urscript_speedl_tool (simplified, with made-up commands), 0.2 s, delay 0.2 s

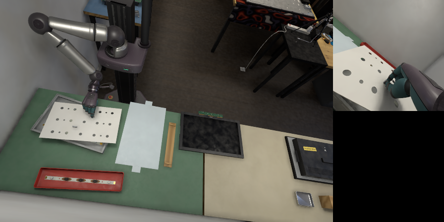R -293 1003 465, -8 86 -50, -3 -50 -87, 0, tips 15 50 120, 15 63 126, 7 45 63, -10 43 56, -22 42 51. Base. Camera 1922, 15 87 46, 99 -16 0

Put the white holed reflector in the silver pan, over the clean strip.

speedl(in_tool([-0.009, -0.029, 0.050, -0.03, 0.00, 0.06]), a=5)
rq_move(255)
set_thumb([0.000, 0.000, 0.000])
set_index([0.000, 0.000, 0.000])
set_middle([0.000, 0.000, 0.000])
set_ring([0.000, 0.000, 0.000])
set_little([0.000, 0.000, 0.000])
set_base([0.000, 0.000, 0.00])
